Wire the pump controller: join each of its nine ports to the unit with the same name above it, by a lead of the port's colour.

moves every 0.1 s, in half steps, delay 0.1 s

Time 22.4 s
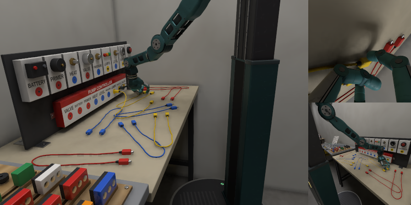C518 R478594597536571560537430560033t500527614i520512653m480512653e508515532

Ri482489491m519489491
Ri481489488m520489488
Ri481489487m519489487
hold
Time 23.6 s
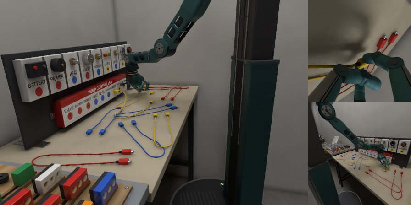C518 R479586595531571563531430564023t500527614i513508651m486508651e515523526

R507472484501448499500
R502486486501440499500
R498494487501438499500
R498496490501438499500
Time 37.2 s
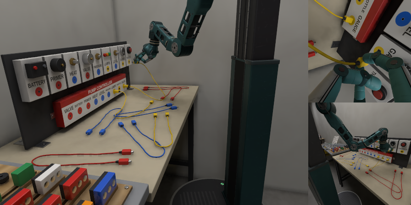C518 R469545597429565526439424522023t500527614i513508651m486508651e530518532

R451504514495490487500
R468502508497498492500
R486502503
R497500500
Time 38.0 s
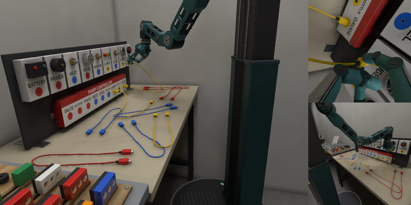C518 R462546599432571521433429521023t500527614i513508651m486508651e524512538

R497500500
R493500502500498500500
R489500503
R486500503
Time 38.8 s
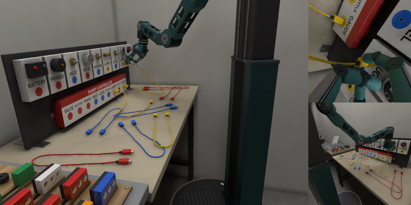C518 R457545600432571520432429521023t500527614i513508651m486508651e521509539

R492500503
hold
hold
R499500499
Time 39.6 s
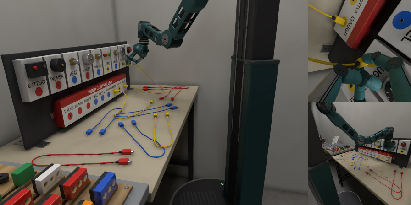C518 R459546599432571520432429520023t500527614i513507651m486508652e522510538

hold
hold
hold
R496502504
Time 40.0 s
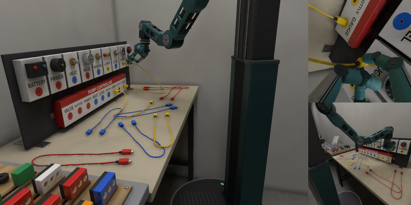C518 R460545599432571520432429521023t500527614i513507651m486508652e523511538

R492502506501502501500
R486500506
R485500505
R485498505
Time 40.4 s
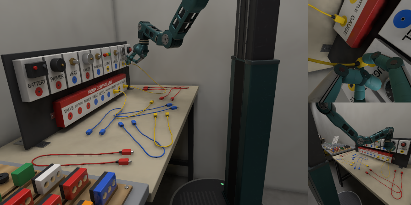C518 R458546600432570521433429521023t500527614i513507651m486508652e521510539

R489500503
R493500502
hold
R494500500
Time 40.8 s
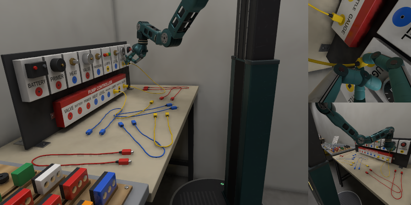C518 R457546601432570521433429521023t500527614i513507651m486508651e521509540

hold
hold
R493500499
R487500499
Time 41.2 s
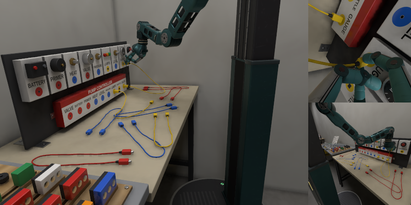C518 R457546600432570521433429521023t500527614i513507651m486508651e521509539

R480502501
R472502504
R466502507
R462500508
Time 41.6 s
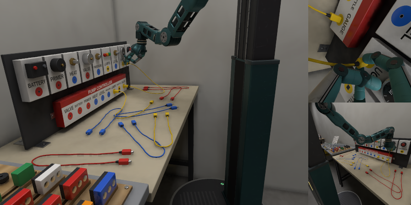C518 R455546601432570521433429521022t500527614i513507650m486508651e519507540

R465502508
hold
hold
R482500505
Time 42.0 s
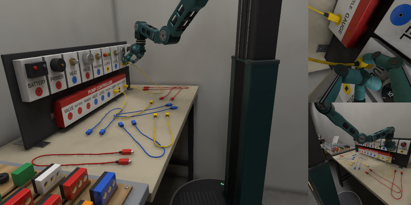C518 R454546601433571521433429522022t500527614i513507650m486508650e518506541

R492500500
R499500499
R507500496
hold
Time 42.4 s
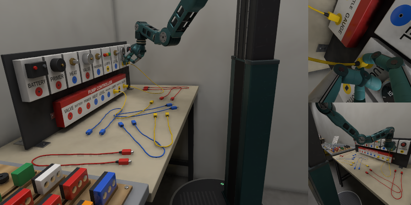C518 R454546601432570522433429521023t500527614i513508651m486508651e520508540

R504500496
hold
hold
Ri499499498m501499498
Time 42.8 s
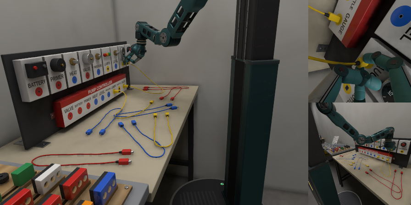C518 R455546601432570522433429521023t500527614i513508651m486508651e520508540

Ri510506499m490506499
Ri509505498m491505498
Ri510506498m491505497
Ri503502501m497502501
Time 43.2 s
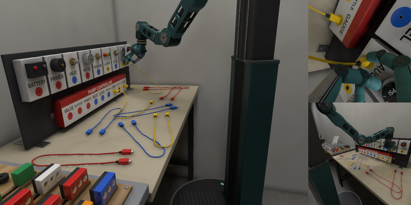C518 R455546600432570521433429521036t500527614i522513649m477513649e520508539

Ri499499503m501499503
Rm503498503
Rm504498502
Ri498499501
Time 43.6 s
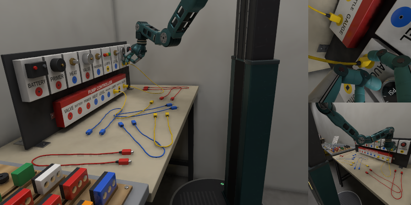C518 R455546600432570521433429521035t500527614i521512652m478513652e520508539

hold
hold
hold
R514496494
R529494484500496500500
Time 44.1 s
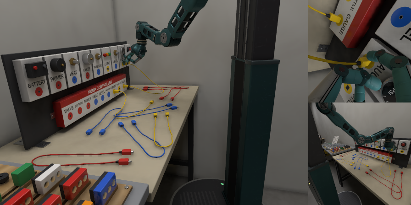C518 R456545600432570521433429521033t500527614i520512653m480512652e521509539

R538500459500482500500
R533510432500466500500
R510526413500452500500
R486540404499442499500
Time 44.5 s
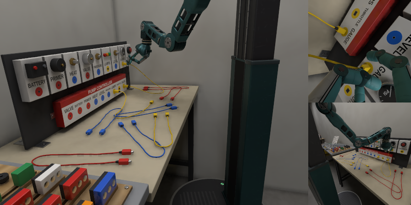C518 R463547589429570508430429506043t500527614i520512653m466519656e526516533

R464550389496434499500
R441558373496428499500m522487496
R421562354496420499500m523487499
R480500492503502497500m531482502 B500500500
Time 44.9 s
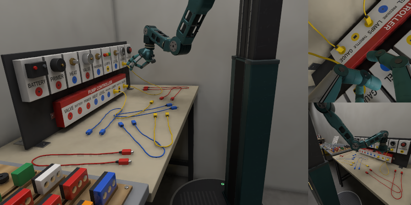C518 R466552581427569496432427493067t500527614i520512653m436537653e529520528

hold
hold
hold
R481508485496482496500
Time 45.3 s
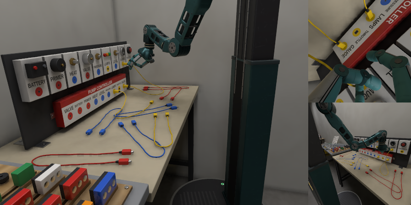C518 R463552579428570499431428492047t500527614i520512653m461522655e529520528

hold
R502502510499496499500
hold
hold
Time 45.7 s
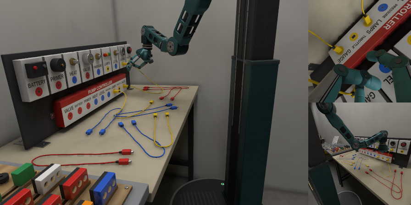C518 R463553581429571496430429491043t500527614i520512653m467519655e528519529

hold
R499500499m512493497
R497502500
hold
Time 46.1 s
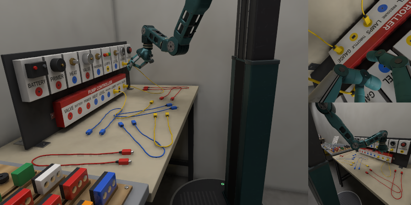C518 R463552580429571496430429491036t500527614i520512653m476514653e528519529

hold
hold
hold
hold
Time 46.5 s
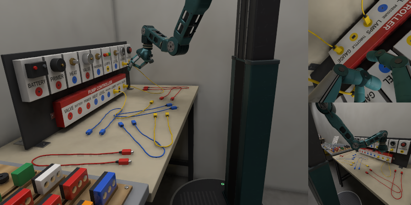C518 R463552580429571496430429491034t500527614i520512653m479512652e528519529

hold
hold
hold
hold
hold
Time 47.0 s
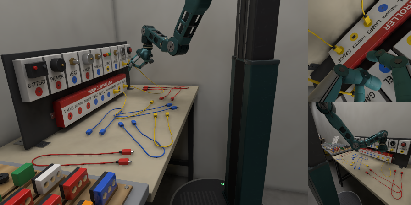C518 R463552580429571496430429491033t500527614i520512653m479512652e528519529

R501492501499506504500
R504484507497516506500
R509472511496530513500
R510464515495538517500
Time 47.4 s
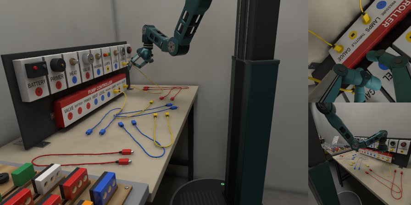C518 R463550581427568501432427497033t500527614i520512653m479512652e530520528

R512464531498536517500
R511472546499528513500
R505486556499516504500
R495498561497506497500
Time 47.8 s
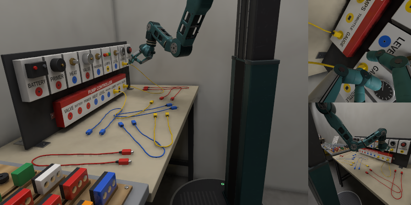C518 R466543589422560518441420514033t500527614i520512653m479512652e531519530

R473510549497500489500
R456518532495500485500
R452516518497500486500
R458510513497500489500
